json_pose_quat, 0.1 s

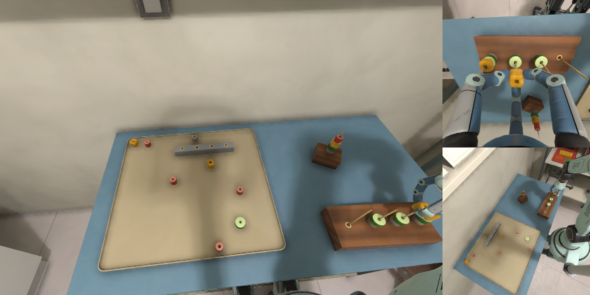R 185 -339 974, 0 1 -100, 55 84 0, 25, tips 0 -21 146, 18 11 146, -18 10 147. Base. Camera 50 202 1469, 61 -7 -79, -11 -99 0
{"arm": {"position": [0.185, -0.339, 0.974], "rotation": [0.001, -0.285, -0.958, -0.003], "gripper": 0.025, "thumb": [0.000, -0.021, 0.146], "index": [0.018, 0.011, 0.146], "middle": [-0.018, 0.010, 0.147]}, "base": [0.000, 0.000, 0.000]}

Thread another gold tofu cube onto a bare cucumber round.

{"arm": {"position": [0.186, -0.341, 0.943], "rotation": [0.001, -0.285, -0.958, -0.002], "gripper": 0.010, "thumb": [0.000, -0.018, 0.145], "index": [0.014, 0.009, 0.144], "middle": [-0.014, 0.008, 0.145]}}
